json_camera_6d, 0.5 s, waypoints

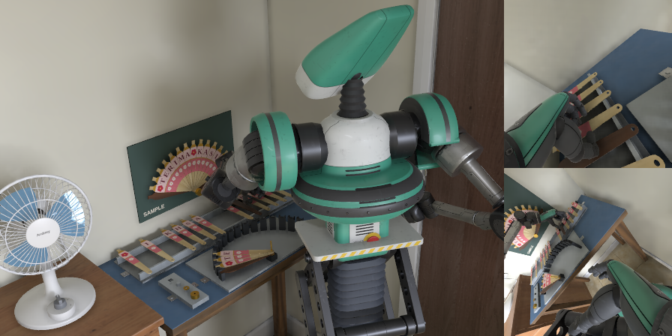R 322 189 1707, -89 41 -20, -15 14 98, 96, tips 15 -12 123, 21 106 124, 4 106 125, -13 107 122, -28 104 102. L 11 123 2067, 6 91 41, -72 32 -61, 18, tips 17 -24 107, 17 -70 108, 6 -44 74, -10 -40 66, -22 -39 59. Base. Camera 1015, -6 -91 -42
{"right": {"position": [0.322, 0.189, 1.707], "rotation": [-0.424, -0.904, 0.058, -0.155, 0.136, 0.979], "gripper": 0.096, "thumb": [0.015, -0.012, 0.123], "index": [0.021, 0.106, 0.124], "middle": [0.004, 0.106, 0.125], "ring": [-0.013, 0.107, 0.122], "little": [-0.028, 0.104, 0.102]}, "left": {"position": [0.011, 0.123, 2.067], "rotation": [0.686, 0.258, -0.680, -0.725, 0.323, -0.609], "gripper": 0.018, "thumb": [0.017, -0.024, 0.107], "index": [0.017, -0.070, 0.108], "middle": [0.006, -0.044, 0.074], "ring": [-0.010, -0.040, 0.066], "little": [-0.022, -0.039, 0.059]}, "base": [0.000, 0.000, 0.000]}

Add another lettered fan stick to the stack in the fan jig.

{"right": {"position": [0.322, 0.189, 1.707], "rotation": [-0.426, -0.903, 0.058, -0.155, 0.136, 0.978], "gripper": 0.096, "thumb": [0.015, -0.012, 0.123], "index": [0.021, 0.106, 0.124], "middle": [0.004, 0.106, 0.125], "ring": [-0.013, 0.107, 0.122], "little": [-0.028, 0.104, 0.102]}, "left": {"position": [0.011, 0.134, 2.077], "rotation": [0.686, 0.259, -0.680, -0.725, 0.323, -0.609], "gripper": 0.018, "thumb": [0.017, -0.024, 0.107], "index": [0.017, -0.070, 0.108], "middle": [0.006, -0.044, 0.073], "ring": [-0.010, -0.040, 0.065], "little": [-0.021, -0.039, 0.059]}, "base": [0.000, 0.000, 0.000]}
